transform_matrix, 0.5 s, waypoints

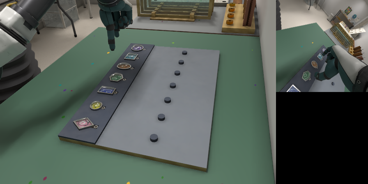R 437 -309 118, 1 -1 -100, 40 91 0, 47, tips 15 5 123, 15 89 124, 7 44 74, -10 40 66, -22 39 59. Base. Camera 308 -923 380, 23 78 -59, 94 -34 -8
matrix: -0.915 0.404 0.007 0.437 0.404 0.915 -0.006 -0.309 -0.009 -0.003 -1.000 0.118; gripper: 0.047; thumb: 0.015 0.005 0.123; index: 0.015 0.089 0.124; middle: 0.007 0.044 0.074; ring: -0.010 0.040 0.066; little: -0.022 0.039 0.059
base: 0.000 0.000 0.000

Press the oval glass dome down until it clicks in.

matrix: -0.988 0.157 0.004 0.402 0.157 0.988 -0.001 -0.335 -0.005 0.000 -1.000 0.202; gripper: 0.046; thumb: 0.016 0.004 0.124; index: 0.015 0.090 0.124; ring: -0.010 0.040 0.065
